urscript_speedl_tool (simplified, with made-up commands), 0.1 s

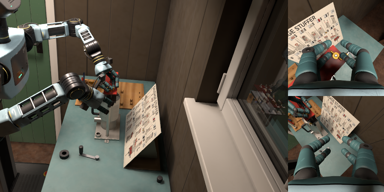R -73 652 850, 43 71 56, 79 0 -61, 28, tips 19 -22 131, 19 22 131, -19 22 131, -19 -23 131. L -64 741 1115, 53 68 -51, -68 -2 -74, 20, tips 19 19 131, 19 -18 131, -19 -19 131, -19 19 131. Base. Camera 1870, 7 57 82, 99 -13 0

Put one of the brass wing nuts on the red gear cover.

right: speedl(in_tool([0.000, 0.000, 0.000, 0.00, 0.00, 0.00]), a=5)
right: rq_move(190)
right: set_thumb([0.000, 0.000, 0.000])
right: set_index([0.000, 0.000, 0.000])
right: set_middle([0.000, 0.000, 0.000])
right: set_ring([0.000, 0.000, 0.000])
left: speedl(in_tool([0.000, 0.000, 0.000, 0.00, 0.00, 0.00]), a=5)
left: rq_move(182)
left: set_thumb([0.000, 0.000, 0.000])
left: set_index([0.000, 0.000, 0.000])
left: set_middle([0.000, 0.000, 0.000])
left: set_ring([0.000, 0.000, 0.000])
set_base([0.000, 0.000, 0.00])
